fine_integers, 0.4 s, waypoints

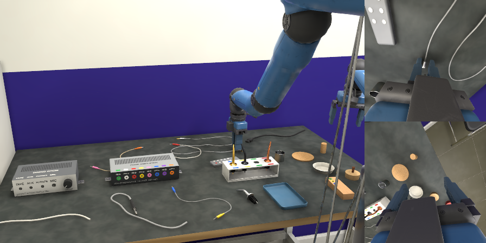R 556 -54 174, 17 5 -98, 1 -100 -5, 94. L 606 365 25, 0 0 -100, 92 39 0, 20. Base. Camera -942 395 688, 93 13 -34, 13 -99 0
55581,-5353,17440,-30791,-13,-2579,9400,60647,36547,2517,-17384,-26163,65,1985,0,0,0

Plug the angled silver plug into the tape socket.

55574,-5363,17437,-30791,-14,-2576,9400,60587,36534,858,-17393,-26191,18,1985,12,2,0
